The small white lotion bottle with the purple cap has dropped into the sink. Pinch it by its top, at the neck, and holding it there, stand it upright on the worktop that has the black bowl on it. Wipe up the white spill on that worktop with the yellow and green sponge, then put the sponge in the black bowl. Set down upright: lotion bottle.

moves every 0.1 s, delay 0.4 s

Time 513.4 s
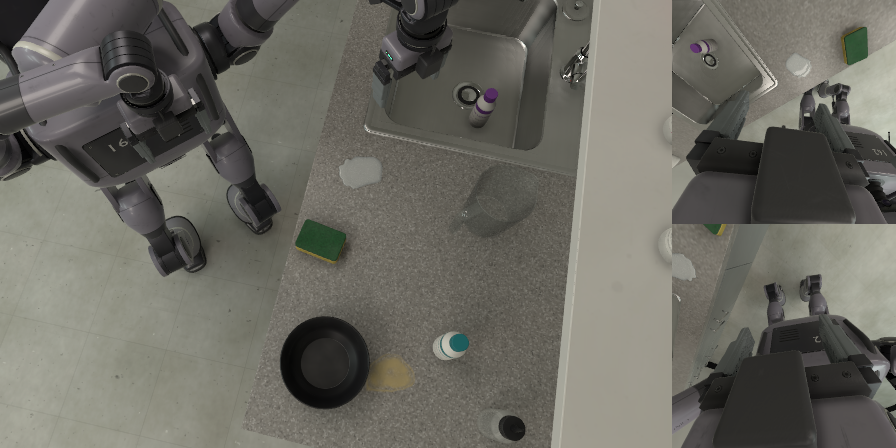C572 R439693347500600500416500446094e372655330 L535684372500600499416500445094e498663424

hold
L501500501
L505501504500498499500
L511503511499496499500
L518505519499494498500
L524508526499491497500e511511520
L530512532499489496500e514516525
L534516537498487496500e515519529
L537520542498486495500e514523532
L539525545498484495500e515528533
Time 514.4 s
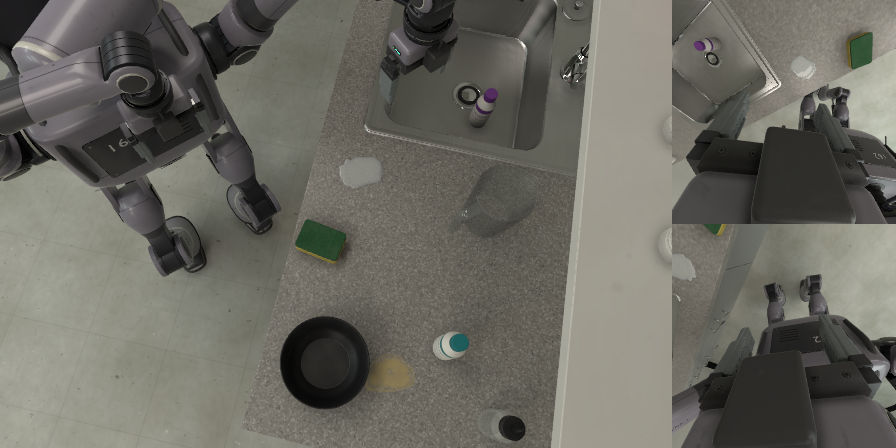C572 R439693347500600500416500446094e372655330 L539685376502600498419500441094e499664427

L539531546498484495500e515533533
L538537544498484495500e515538532
L536542541498484495500e514543529
L533545537498484495500e513546525
L530547531498485495500e511550521
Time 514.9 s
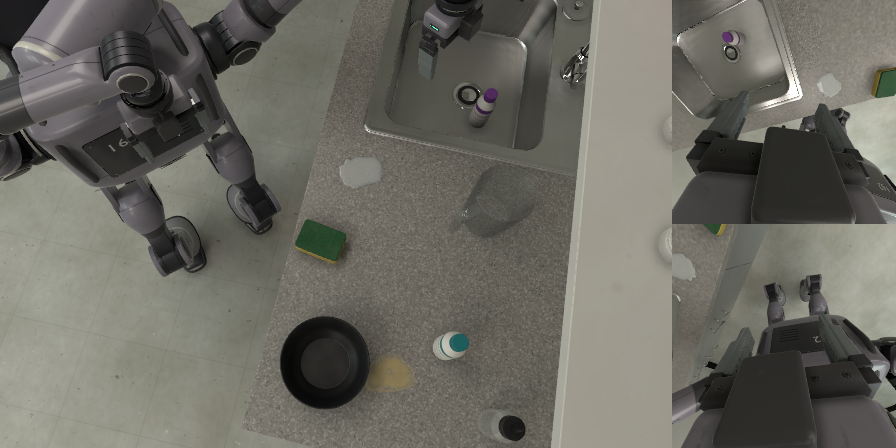C572 R439693347500600500416500446094e372655330 L556694396510599497436504423094e506675443

L527548524498486495500
L523547518497488495500
L519545511497489495500
L516542505498490495500
L514537501498491495500
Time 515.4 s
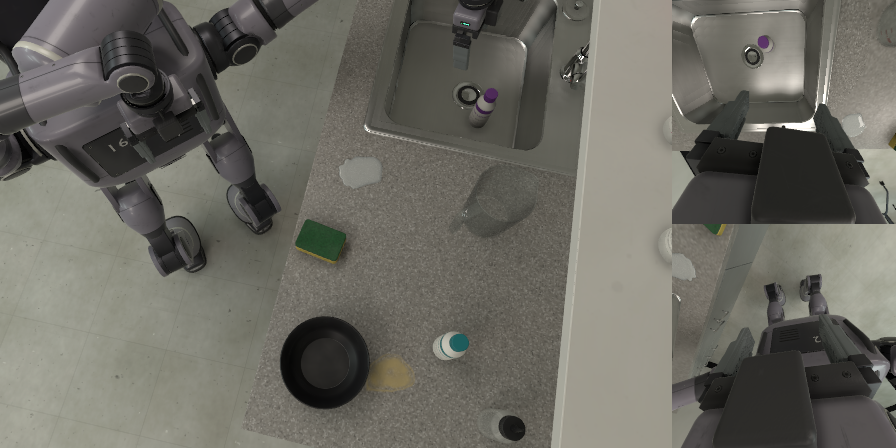C572 R439693347500600500416500446094e372655330 L574717417519598497461505408094e513698457

L511532498498493495500
L508526495498494496500e501530494
L505520495498495497500e501523494
L504514495498496498500e500519494
L502510497
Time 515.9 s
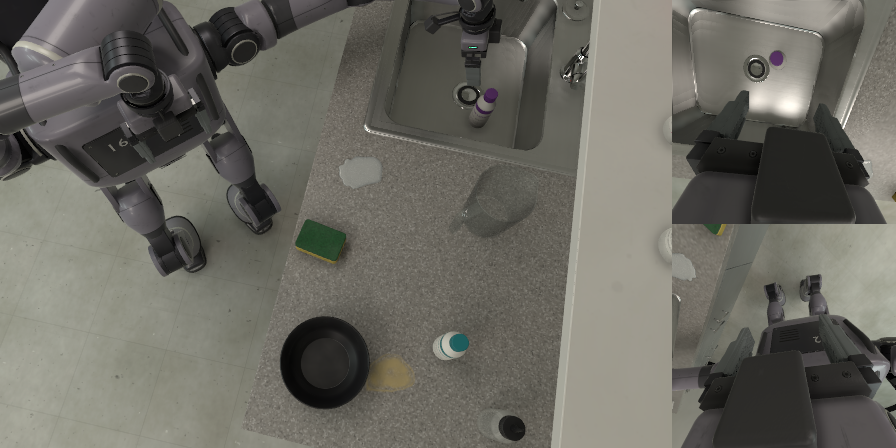C572 R439693347500600500416500446094e372655330 L584740422529596497480503402094e516722460

L501505498
hold
hold
hold
L506507502500500499462
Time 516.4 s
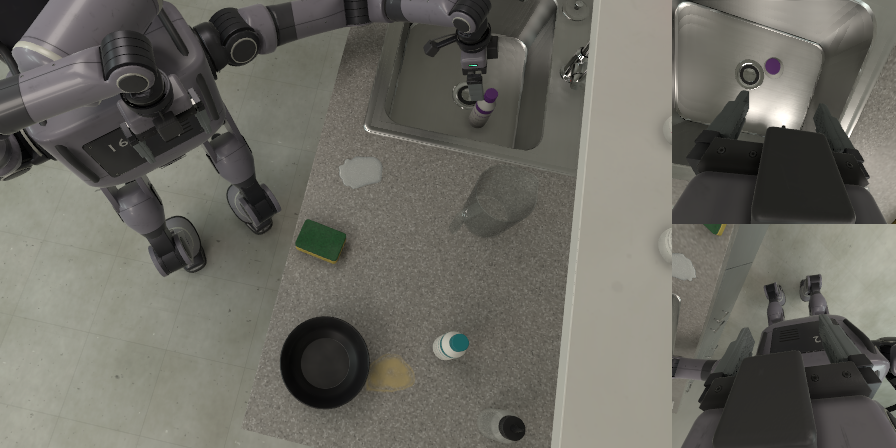C572 R439693347500600500416500446094e372655330 L586749420534594496488500401094e516734457

L513515505
L518521507
L519522507
L519522506
L519523506499499500500
